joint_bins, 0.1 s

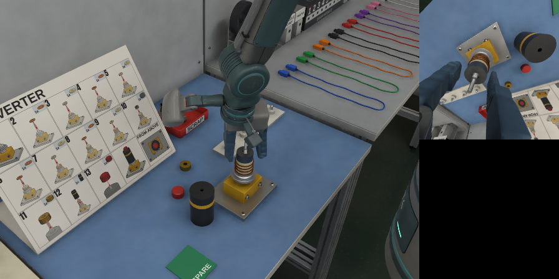R joints 1 44 117 -41 17 102, 527 -56 122, 10 -19 -98, 90 44 0, 54. Torso joints 337. Base. Camera 334 632 748, 26 -73 -64, -94 -34 1

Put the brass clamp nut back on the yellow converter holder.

128 121 129 138 133 117 154 128 128 128 128
